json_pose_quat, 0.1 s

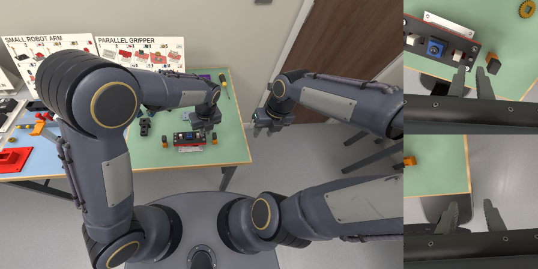R 337 -249 172, 0 0 -100, 0 -100 0, 40. L 398 -43 109, 0 0 -100, 28 -96 0, 16. Base. Head -4 58. Camera 40 -6 670, 53 -4 -85, -7 -100 0
{"right": {"position": [0.337, -0.249, 0.172], "rotation": [0.002, -1.000, -0.002, 0.000], "gripper": 0.040}, "left": {"position": [0.398, -0.043, 0.109], "rotation": [0.000, -0.990, -0.141, -0.002], "gripper": 0.016}, "base": [0.000, 0.000, 0.000], "head": [-0.071, 1.014]}

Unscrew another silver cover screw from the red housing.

{"left": {"position": [0.416, -0.043, 0.108], "rotation": [0.000, -0.996, 0.085, -0.002]}}
